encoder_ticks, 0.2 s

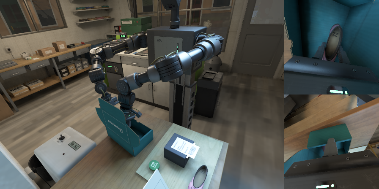R joints 82 27 -99 85 -54 8 60, 567 -103 908, 0 45 -89, -100 3 1, 0. L joints 89 -2 -115 72 -62 -7 75, 603 21 891, 26 1 -97, 97 -2 26, 40. Torso joints 792. Base. Camera 959 545 1500, -61 -60 -52, -67 74 -8
2980,2354,919,3019,1435,2136,2733,0,3066,2020,734,2868,1339,1963,2901,40,792,0,0,2048

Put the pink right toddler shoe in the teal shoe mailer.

2979,2355,919,3020,1435,2135,2733,0,3036,2011,720,2823,1365,1957,2872,34,792,0,0,2048
